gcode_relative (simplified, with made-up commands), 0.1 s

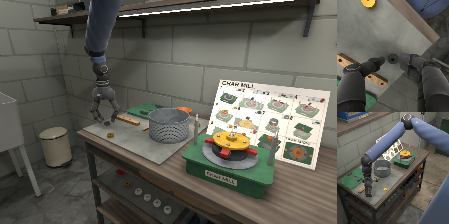R 702 153 50, 0 0 -100, -74 67 0, 40, tips 0 -32 177, 15 31 178, -15 31 178. Base. Camera 351 -758 433, 61 71 -35, 76 -65 1

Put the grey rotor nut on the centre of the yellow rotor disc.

G91 G1 X1.3 Y0.7 Z-2.1 A0.0 B0.0 C0.0 S40.4
